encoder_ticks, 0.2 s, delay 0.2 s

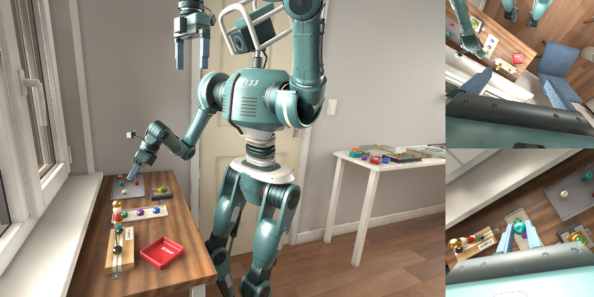R joints 13 21 -25 122 -3 -110 -118, 434 -242 931, 41 -31 -86, -61 -79 -1, 25. L joints 143 18 -101 89 139 -99 70, 351 36 1335, 0 0 -100, 0 100 0, 110. Torso joints 471. Base. Camera 751 637 1287, -64 -72 -26, -75 65 4
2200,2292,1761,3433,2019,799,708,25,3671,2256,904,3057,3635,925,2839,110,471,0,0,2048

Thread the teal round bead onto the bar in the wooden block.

2337,2163,1649,3284,1979,789,717,0,3671,2257,903,3058,3635,926,2840,110,472,0,0,2048
